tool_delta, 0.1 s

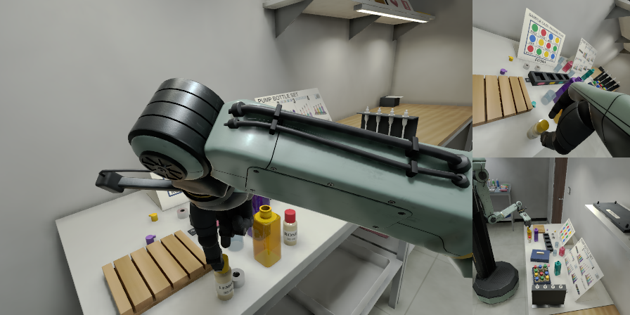R -44 276 340, 0 100 0, 21 0 98, 18, tips 19 30 148, 20 82 150, 8 52 90, -13 48 79. Base. Camera 378, -2 33 94, 100 7 0

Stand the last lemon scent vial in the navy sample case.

R502501517500500500501t500499500i500501500m500500500r500500500
